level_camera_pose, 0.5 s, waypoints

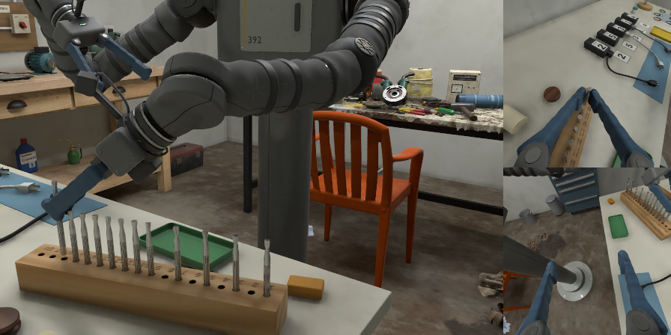R -270 115 976, 68 66 -31, -51 12 -85, 124. L -263 239 589, -77 63 8, 10 0 99, 6. Camera 367, 0 30 95, 100 0 0
R433529494568566469449512415124 L434560397423563508510500599006

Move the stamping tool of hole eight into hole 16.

L434562397423563508510500599000
